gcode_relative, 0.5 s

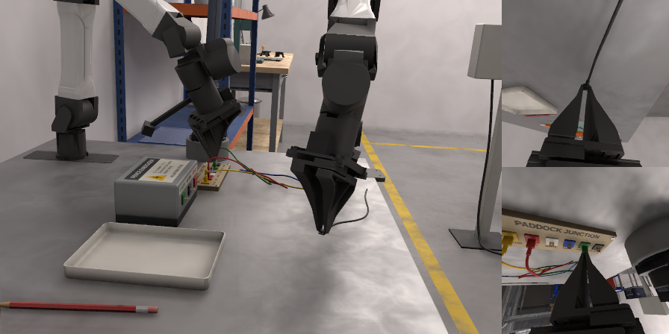R 126 25 900, -23 42 -88, -88 -47 0, 3. L 463 228 898, 35 -21 -91, 51 86 0, 9. Camera 1118 141 1168, -96 -3 -28, -5 100 4

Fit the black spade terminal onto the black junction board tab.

T1 G91 G1 X0.0 Y0.0 Z0.0 A0.1 B0.3 C-0.1 S19.3
T2 G91 G1 X-0.3 Y-0.8 Z12.2 A-0.7 B0.3 C0.4 S0.0
